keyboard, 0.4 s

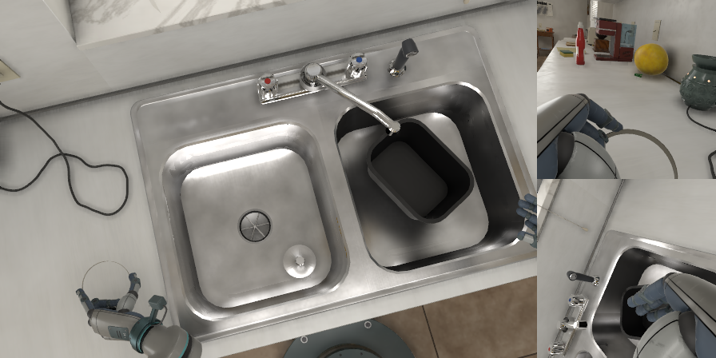R 444 880 123, -90 18 40, 42 64 64, 93, tips 15 -10 122, 21 103 119, 4 105 123, -13 105 119, -28 101 98. L -322 1040 9, -29 67 68, 95 16 25, 54, tips 18 3 122, 15 -100 120, 7 -32 73, -8 -29 66, -17 -31 58. Camera 1133, 0 98 21, 100 0 0

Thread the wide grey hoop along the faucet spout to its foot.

L> d81 r9 w50 e14 j9 x14
